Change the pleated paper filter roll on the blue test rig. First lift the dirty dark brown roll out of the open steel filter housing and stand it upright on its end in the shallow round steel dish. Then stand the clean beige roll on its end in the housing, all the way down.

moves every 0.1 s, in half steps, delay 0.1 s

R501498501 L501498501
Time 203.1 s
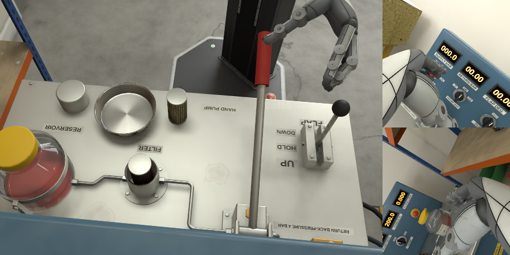C560 R404634434553506415417525450103t509490633i525612635m507613635r489613631e403671563 L543613347431533436433504574104t509510633i525388635m506387635r489387631e636573428

hold
Lr499511501
Lr499545493
Li501500500r500563468
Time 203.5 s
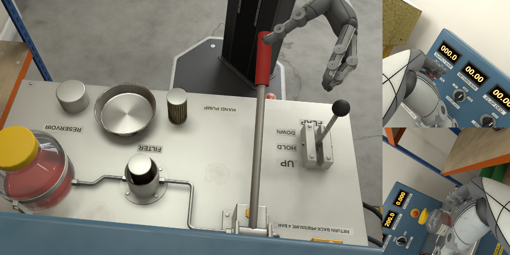C560 R404634434553506415417525450103t509490633i525612635m507613635r489613631e403670563 L543613347431533436433504574104t509510633i525388635m506387635r488389632e636573428

Lr501554444
Lr502525449
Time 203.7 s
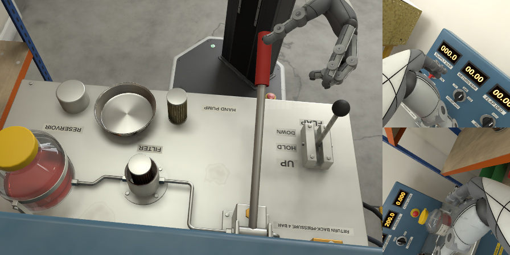C560 R404634434553506415417525450103t509490633i525612635m507613635r489613631e403670563 L543613347431533436433504574104t509510633i525388635m506387635r487432623e636573428

hold
hold
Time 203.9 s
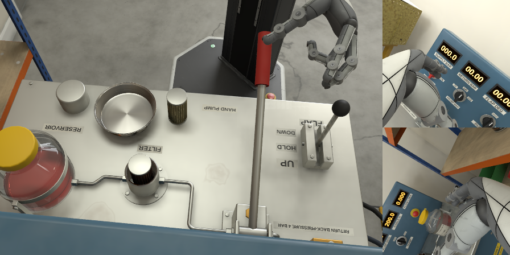C560 R404634434553506415417525450103t509490633i525612635m507613635r489613631e403670563 L543613347431533436433504574104t509510633i526388635m506387635r489457580e636573428

hold
L503500500
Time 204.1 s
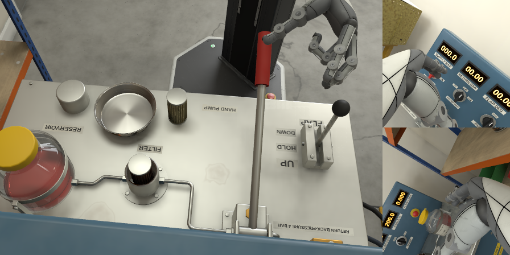C560 R404634434553506415417525450103t509490633i525612635m507613635r489613631e403670563 L543613347431533436433505574104t509510633i526388635m506387635r489457572e636573428

L501502496501500501500e501508484
L498508484504500501500e505520466
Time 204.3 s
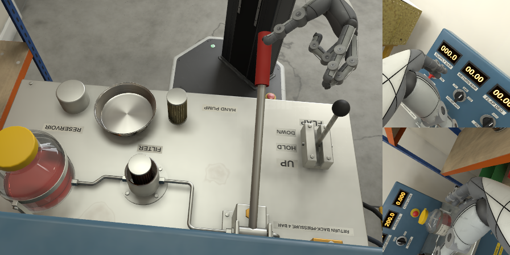C560 R404634434553506416417525450103t509490633i525612635m507613635r489613631e403670563 L543614347431533436433504574104t509510633i526388635m506387635r489457572e636573427

L495516470510500501500e507532449
L489526459514502500500e507542432
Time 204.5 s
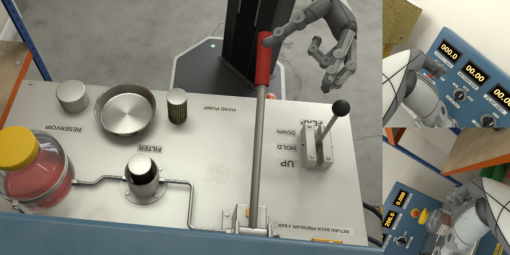C560 R404634434553506416417525450103t509490633i525612635m507613635r489613631e403670563 L543615345431534436433503574104t509510633i526388635m507387635r489457572e636575425

L481536451516504498500e501552415
L468548447518506495500e494562400
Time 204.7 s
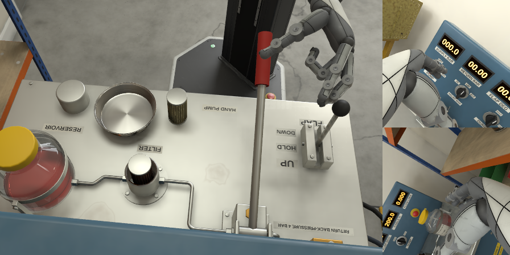C560 R404633434553506416417525450103t509490633i525612635m507613635r489613631e403670563 L541618340430537439434498575104t509510633i526388635m506387635r489457572e637579419

L454560444521508493500e479568389
L437568448522512488500e462570381
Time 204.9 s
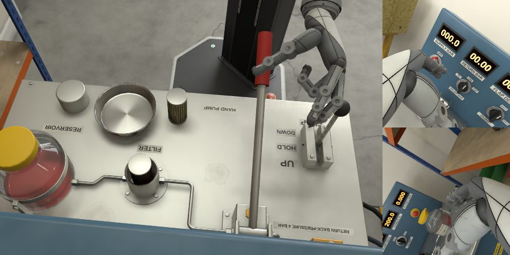C560 R404634434553506415417525450103t509490633i525612635m507613635r489613631e403670563 L537624334429543444436494576104t509510633i526388635m506387635r489457572e637586409

L420576454522516483500e444564379
L405580464521520476500e423556381
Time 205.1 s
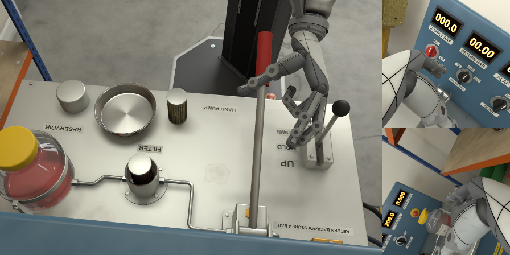C560 R404633434553506415417525450103t509490633i525612635m507613635r489613631e403670563 L530632329429551451439491579104t509510633i526388635m506387635r489457572e634593397

L393580475519524471500e407550389
L385576490515528467500e395542399
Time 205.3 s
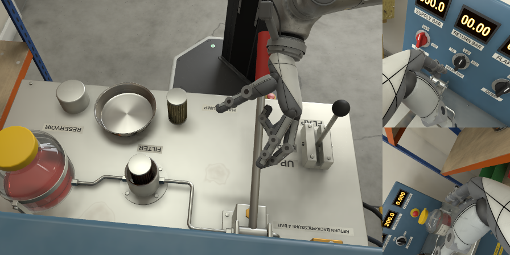C560 R404634434553506415417525450103t509490633i525612635m507613635r489613631e403670563 L519641325431561461445490583104t509510633i526388635m506387635r489457572e626599384

L384568499511528466500e384526413
L387556508506528465500e380514429
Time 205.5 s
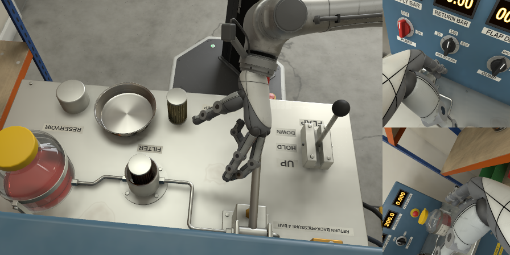C560 R404634434553506415417525450103t509490633i525612635m507613635r489613631e403670563 L507650324435571472453491588104t509510633i526388635m506387635r489457572e616603374

L400548515504528465500e384508444
L413540519501526467500e395498460
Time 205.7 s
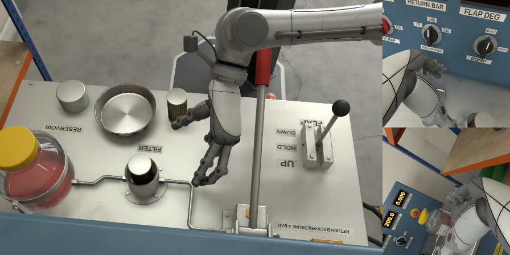C560 R404634434553506415417525450103t509490633i525612635m507613635r489613631e403670563 L496656325443580480461495592104t509510633i526388635m507387635r489457572e604605366

L428528517498520473500e405492472
L444518515497516477500e420492482
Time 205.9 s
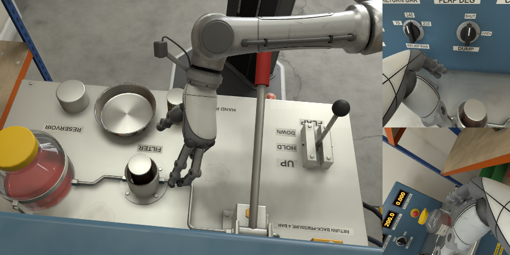C560 R404634434553506415417525450103t509490633i525612635m507613635r489613631e403670563 L487661327451586485469499595104t509510633i526388635m506387635r489457572e593605362

L461510512497512483500e439494488
L478504509497508489500e462496494
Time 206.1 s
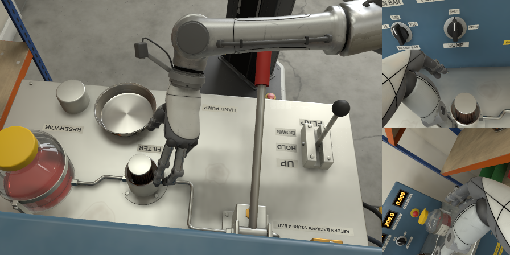C560 R404634434553506415417525450103t509490633i525612635m507613635r489613631e403670563 L482663329457590487474502597104t509510633i526388635m507387635r489457572e584604360

L490500504e482498496
hold
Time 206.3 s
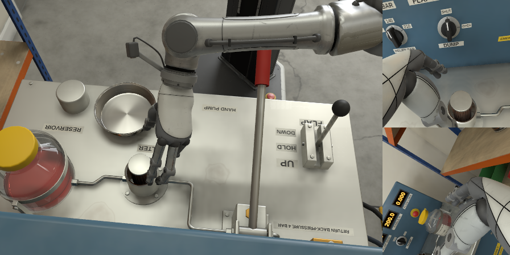C560 R404634434553506415417525450103t509490633i525612635m507613635r489613631e403670563 L480663329460591487477504597104t509510633i526388635m507387635r489457572e580603359

hold
hold
hold
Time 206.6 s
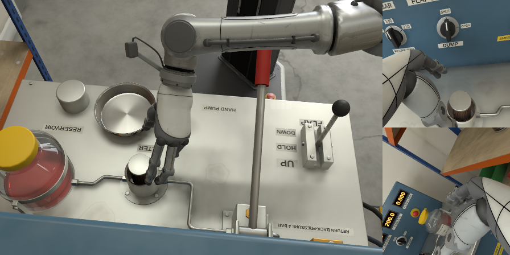C560 R404634434553506416417525450103t509490633i525612635m507613635r489613631e403670563 L480663329460591487477504597104t509510633i526388635m506387635r489457572e580603359

hold
L503498503
L504496504
hold
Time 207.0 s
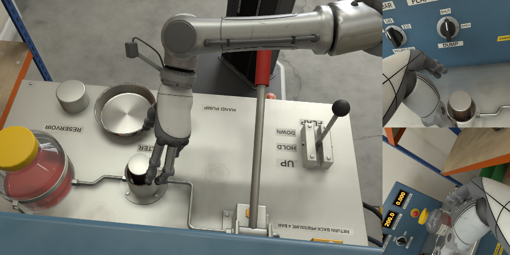C560 R404634434553506416417525450103t509490633i525612635m507613635r489613631e403670563 L480663329460591487477504597104t509510633i526388635m506387635r489457572e580603359

hold
hold
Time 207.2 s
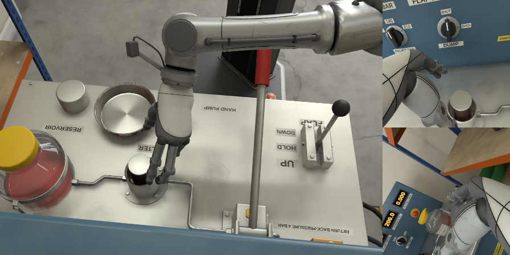C560 R404634434553506416417525450103t509490633i525612635m507613635r489613631e403670563 L480663329460591487477504597104t509510633i526388635m506387635r489457572e580603359

L494514494t501495501i500503501m500503500
L487530488t501492501i500507501m500506500
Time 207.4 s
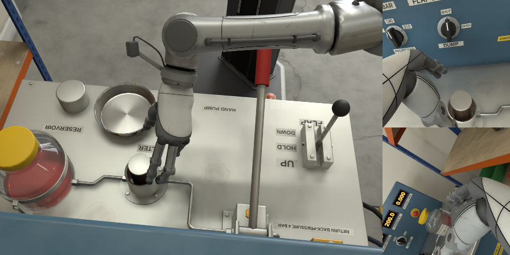C560 R404634434553506416417525450103t509490633i525612635m507613635r489613631e403670563 L480663329460591487477504597104t509510633i526388635m506387635r489457572e580603359

L481544488t502490500i500510500m500509500
L480544492t502490500i500510500m500510500
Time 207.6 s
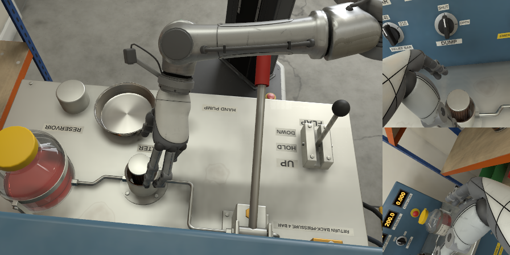C560 R404634434553506415417525450103t509490633i525612635m507613635r489613631e403670563 L478667328460591487477504597095t510504634i526393636m506392635r489457572e578604358

L484538496t502490500i500509499m500511500
L489526497t502490500i500509500m500511500
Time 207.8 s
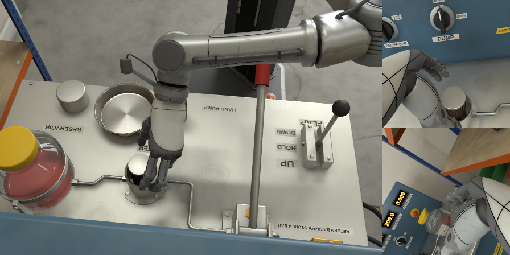C560 R404634434553506416417525450103t509490633i525612635m507613635r489613631e403670563 L476672327460591487477504597083t511498634i526400636m506398635r489457572e576606357

Lt502490500i500510500m500511500
Lt502489500i500511500m500511500
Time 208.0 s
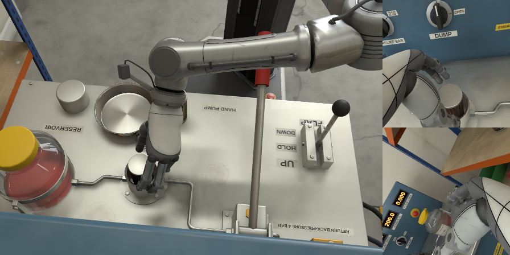C560 R404634434553506416417525450103t509490633i525612635m507613635r489613631e403670563 L475675326460591487477504597070t512491634i526406635m506405635r489457572e574608357

L501498501t502490500i500511500m500511500
Lt502490500i500511500m500511500
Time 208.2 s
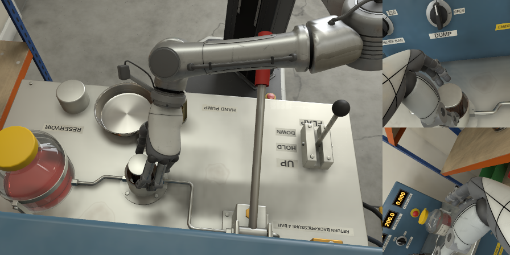C560 R404634434553506416417525450103t509490633i525612635m507613635r489613631e403670563 L475675326460591487477504597056t513485634i526413635m506412635r489457572e574608357

Lt501491500i500511500m500511500
Lt501491500i500511500m500511500
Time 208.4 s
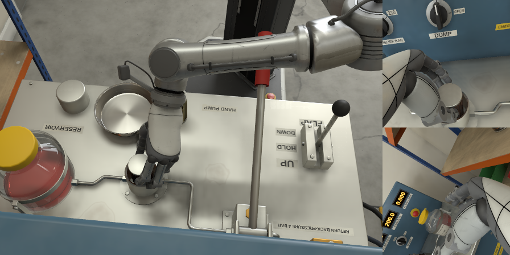C560 R404634434553506416417525450103t509490633i525612635m507613635r489613631e403670563 L475675326460591487477504597044t514479634i526419636m506419635r489457572e574608357

Lt500500501i500505500m500505500
Lt500501500i500502500m501500500
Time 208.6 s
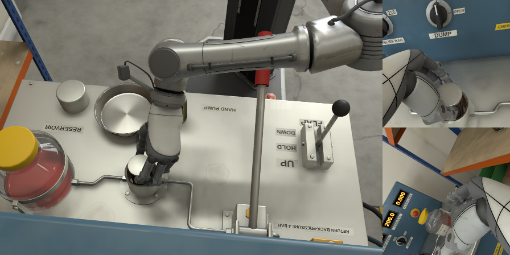C560 R404634434553506416417525450103t509490633i525612635m507613635r489613631e403670563 L475675326460591487477504597037t514477634i526423636m506425636r489457572e573608357

Lt500494499i499503499m500501499r500500498
Lt501486497i499505498m500504498r500500497
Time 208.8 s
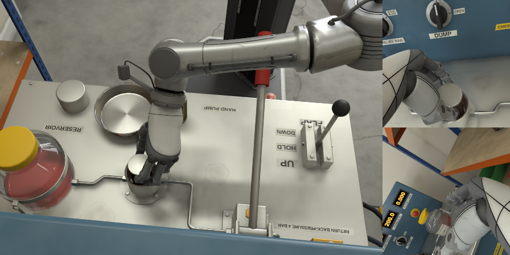C560 R404634434553506416417525450103t509490633i525612635m507613635r489613631e403670563 L475675326460591487477504597039t514479635i526424636m507425636r489457572e574608357

Lt501484497i499507498m500506498r500500497
Lt501486497r500500497
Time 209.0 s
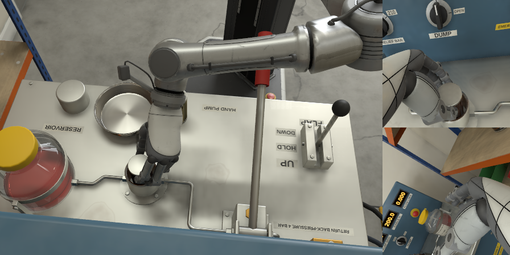C560 R404634434553506416417525450103t509490633i525612635m507613635r489613631e403670563 L475675326460591487477504597036t514477634i526424635m507426635r489457570e573608357

Lt501486497i499509498m500507498r500500497
Lt501486497r500500497
Lt501486497r500500497
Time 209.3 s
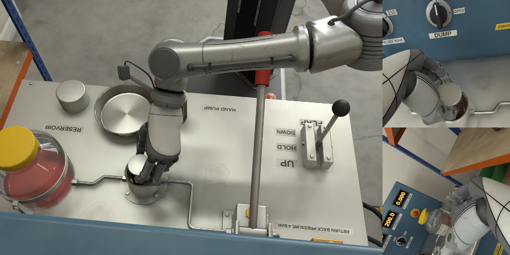C560 R404634434553506416417525450103t509490633i525612635m507613635r489613631e403670563 L475675326460591487477504597035t514476634i526424635m507426635r489457567e573608357

Lt501485497r500499497
Lt501485497i499508499r500499497
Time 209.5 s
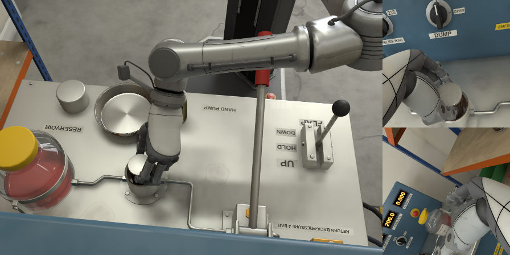C560 R404634434553506416417525450103t509490633i525612635m507613635r489613631e403670563 L475675326460591487477504597035t514476634i526424635m507426635r489457566e573608357

Lt501485497r500499497
Lt501485497r500499497
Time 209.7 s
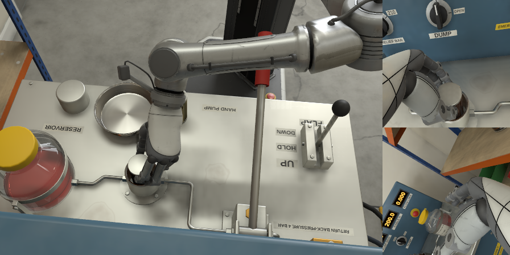C560 R404634434553506416417525450103t509490633i525612635m507613635r489613631e403670563 L475675326460591487477504597035t514476634i526424635m507426635r489456564e573608357

Lt501485497
L500494503t501485497r500499499
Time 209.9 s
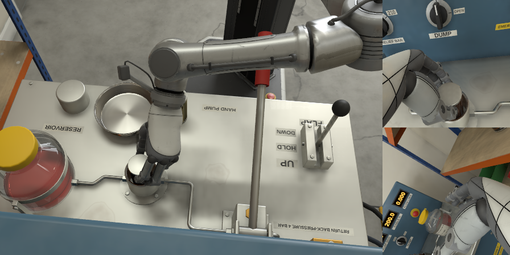C560 R404634434553506416417525450103t509490633i525612635m507613635r489613631e403670563 L475675326460591487477504597035t514476634i526424636m507426635r489455562e573608357

L500474503t501485497r500498499
L501450501t501485497
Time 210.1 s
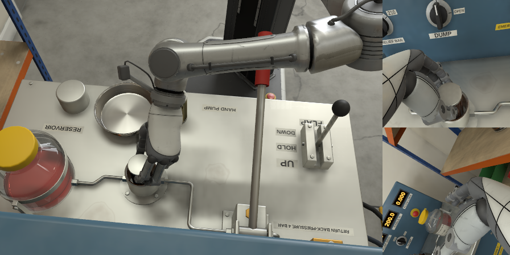C560 R404634434553506416417525450103t509490633i525612635m507613635r489613631e403670563 L475675326460591487477504597035t514476634i526425636m507426635r489455561e573608357

L503434503t501485497
L502434507500498500500t501485497
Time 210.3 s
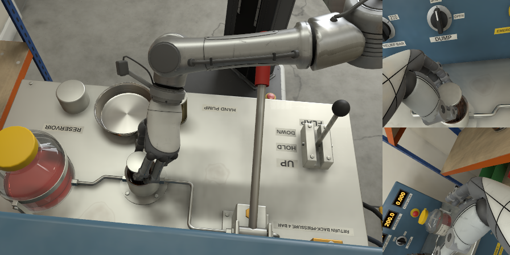C560 R404634434553506416417525450103t509490633i525612635m507613635r489613631e403670563 L475670326460591487477504597035t514476634i526425636m507426635r489453560e574606357

L496450524500496500500t501485497
L488472547500496500500t501485497
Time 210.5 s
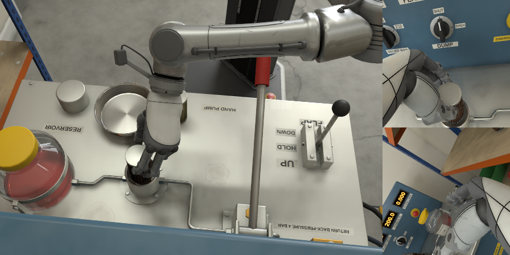C560 R404633434553506416417525450103t509490633i525612635m507613635r489613631e403670563 L475663327460591487476504597035t514476634i526425636m507426635r489453560e575604358

L479488577500494500500t501485497e455486501
L471494597500490500500t501485497e435484501
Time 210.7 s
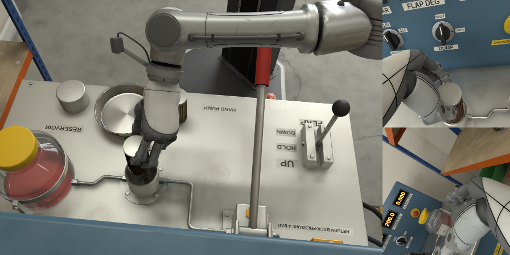C560 R404634434553506416417525450103t509490633i525612635m507613635r489613631e403670563 L474660331460591486475504597035t514476634i526425636m507426635r489453560e573603358

L468496608500490500500t501485497e419488503
L467498610500490500500t501485497e414486506
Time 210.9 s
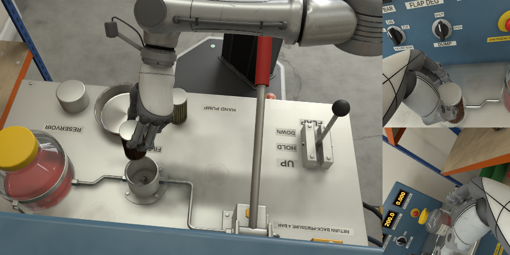C560 R404634434553506416417525450103t509490633i525612635m507613635r489613631e403670563 L471660340460591485471504596035t514476634i526425636m507426635r489453560e568601358

L468502608501490499500t501485497e404490510
L470506604501490499500t501485497
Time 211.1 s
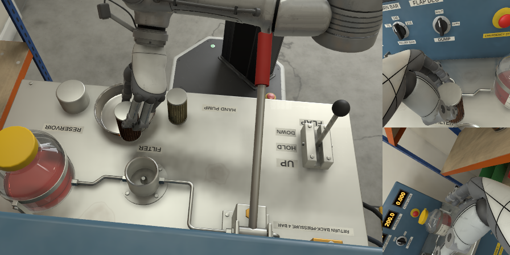C560 R404634434553506416417525450103t509490633i525612635m507613635r489613631e403670563 L468660352461590483468504595035t514476634i526425636m507426635r489453560e560599359

L475512584t501485497
L484516557500496500500t501485497
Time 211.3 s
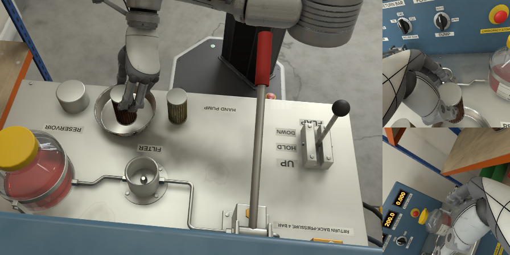C560 R404634434553506416417525450103t509490633i525612635m507613635r489613631e403670563 L464660362462591482464504593035t514476634i526425636m507426635r489453560e550598360

L494512530t501485497
Lt500485497
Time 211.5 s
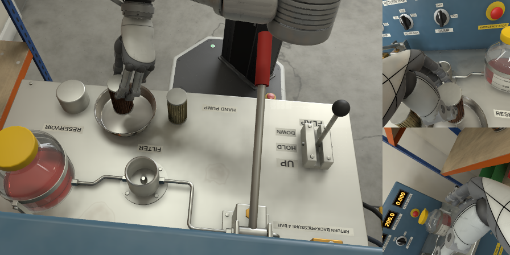C560 R404634434553506416417525450103t509490633i525612635m507613635r489613631e403670563 L462662369462591481463504593035t514476634i526425636m507426635r489453560e544599361

Lt500485497
Lt500485497
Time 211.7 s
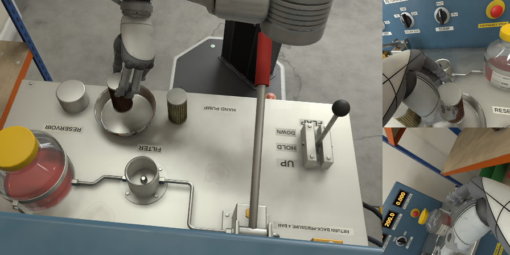C560 R404634434553506416417525450103t509490633i525612635m507613635r489613631e403670563 L462663370462591481463504593035t514476634i526425636m507426635r489453560e542599361

L501502501t500485497
L501516501504500499500t500485497
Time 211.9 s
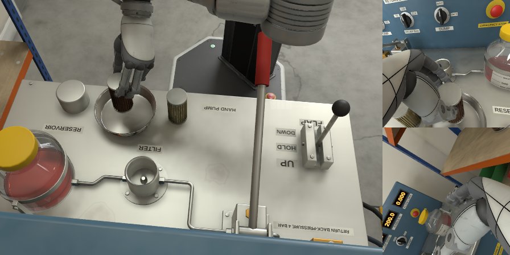C560 R404634434553506416417525450103t509490633i525612635m507613635r489613631e403670563 L462663370462591481463504593035t514476634i526425636m507426635r489453560e542599361

L503532503506500497500t500485497
L503542503506500497500t500485497
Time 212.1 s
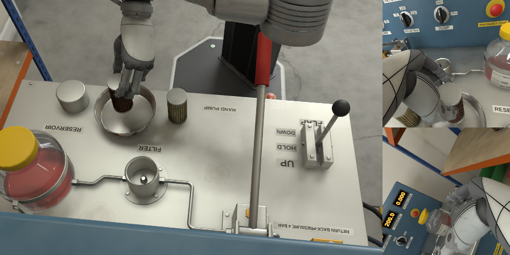C560 R404634434553506415417525450103t509490633i525612635m507613635r489613631e403670563 L462664370463591482463503593035t514476634i526425636m507426635r489453560e542600361

L501542501t500485497m499506499
L503532500t500485497
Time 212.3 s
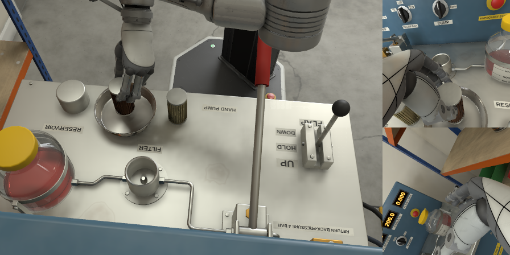C560 R404634434553506415417525450103t509490633i525612635m507613635r489613631e403670563 L462669370464592484463502593035t514476634i526425636m507426635r489453560e541602360

L504520501t500485497
L503508503t500485497
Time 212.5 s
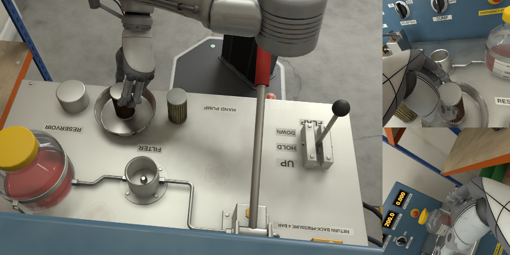C560 R404634434553506416417525450103t509490633i525612635m507613635r489613631e403670563 L462673370464592484463501593035t514476634i526425636m507426635r489453560e540604360

L501502501t500485497
Lt500485497m500506498
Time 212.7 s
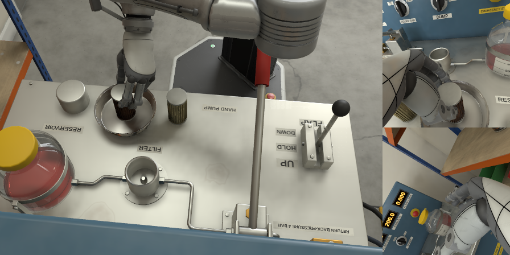C560 R404634434553506416417525450103t509490633i525612635m507613635r489613631e403670563 L462674371464592484463501593035t514476634i526425636m506426635r489453560e540605360

Lt500485497
Lt500489498i500506499m500505499
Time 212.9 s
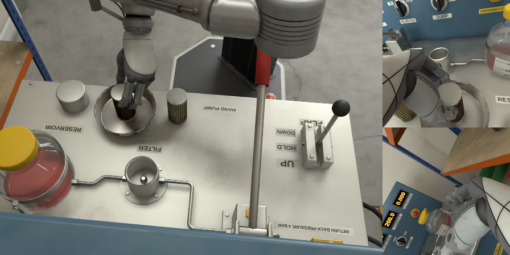C560 R404634434553506416417525450103t509490633i525612635m507613635r489613631e403670563 L462674371464592484463501593035t514476634i526425636m506426635r489453560e540605360

Lt500496500i500502500m500501500
L503498500t500501500i500499500m500499500
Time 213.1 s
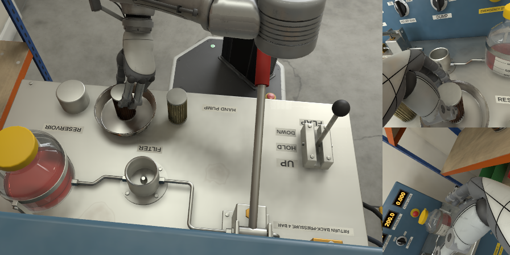C560 R404634434553506416417525450103t509490633i525612635m507613635r489613631e403670563 L462674371464592484463501593035t514476634i526425636m507426635r489453560e540605360

hold
L503496500i500499500m500499500
Lt500500499i500499500m500499500
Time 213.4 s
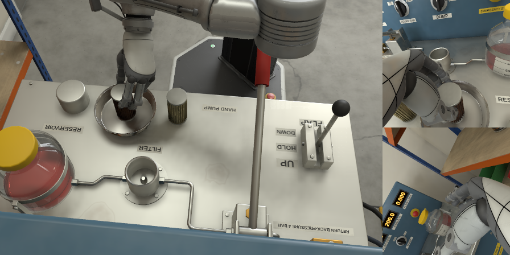C560 R404634434553506416417525450103t509490633i525612635m507613635r489613631e403670563 L462674370464592484463501593038t514479634i526424636m507425635r489453560e540605360

L501494501t500502500i500497500m500497500
Lt499507500i499491500m500492500r500502503
